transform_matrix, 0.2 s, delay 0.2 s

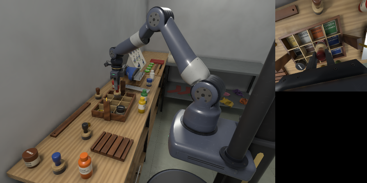R 573 -175 134, -1 0 -100, 12 -99 0, 28. Base. Camera 146 635 564, 29 -84 -45, -93 -35 5
matrix: 0.993 0.118 -0.005 0.573 0.118 -0.993 -0.001 -0.175 -0.005 0.000 -1.000 0.134; gripper: 0.028
base: 0.000 0.000 0.000

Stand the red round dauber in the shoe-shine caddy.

matrix: 0.993 0.118 -0.004 0.572 0.118 -0.993 -0.002 -0.175 -0.004 0.001 -1.000 0.129; gripper: 0.000
